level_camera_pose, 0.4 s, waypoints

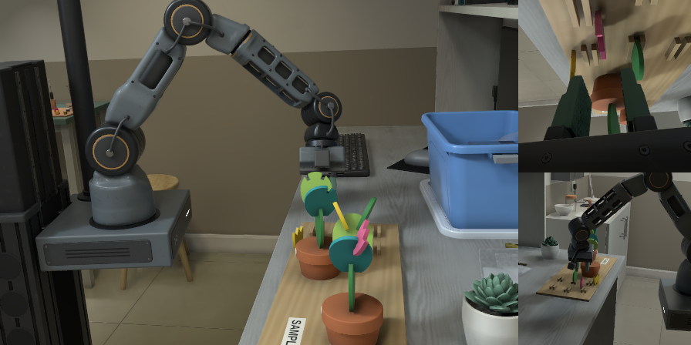R 115 391 1154, -5 91 -41, 100 2 -8, 32. Base. Camera 498, -1 28 96, 100 5 0
R529598538495591459600502492032 B500500500

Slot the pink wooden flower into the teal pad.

R529605538495591460599500487032
